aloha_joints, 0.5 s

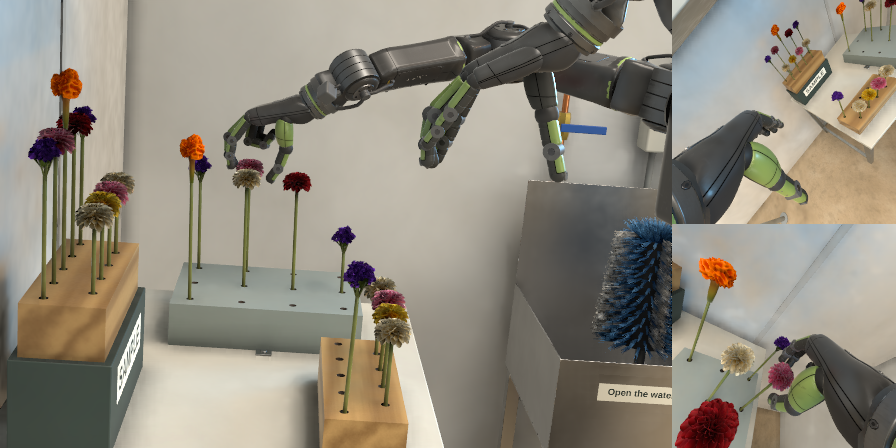R joints 101 58 -109 80 -126 47 -117, 651 -432 242, 24 -6 -97, 90 -36 25, 50, tips 15 14 125, 24 80 125, 6 80 125, -10 40 66, -21 39 60. L joints 101 59 -66 81 94 -87 -5, 532 335 427, 0 0 -100, -87 50 0, 96, tips 15 12 123, 21 -106 124, 4 -106 125, -13 -107 122, -28 -104 102. Torso joints 437. Base. Camera 906 1318 631, -21 -94 -26, -98 20 8
[1.767, 1.023, -1.152, 1.416, 1.648, -1.520, -0.084, 1.00, 0.015, 0.012, 0.123, 0.021, -0.106, 0.124, 0.004, -0.106, 0.125, -0.013, -0.107, 0.122, -0.028, -0.104, 0.102, 1.763, 1.011, -1.895, 1.391, -2.199, 0.824, -2.050, 0.52, 0.015, 0.014, 0.125, 0.024, 0.080, 0.125, 0.006, 0.080, 0.125, -0.010, 0.040, 0.066, -0.021, 0.039, 0.060, 0.437, 0.000, 0.000, 0.000]

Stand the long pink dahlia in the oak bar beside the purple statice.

[1.767, 1.023, -1.152, 1.416, 1.648, -1.520, -0.084, 1.00, 0.015, 0.012, 0.123, 0.021, -0.106, 0.124, 0.004, -0.106, 0.125, -0.013, -0.107, 0.122, -0.028, -0.104, 0.102, 1.763, 1.014, -1.895, 1.396, -2.202, 0.825, -2.047, 0.36, 0.015, 0.023, 0.125, 0.024, 0.071, 0.125, 0.006, 0.071, 0.125, -0.010, 0.040, 0.066, -0.021, 0.039, 0.061, 0.437, 0.000, 0.000, 0.000]
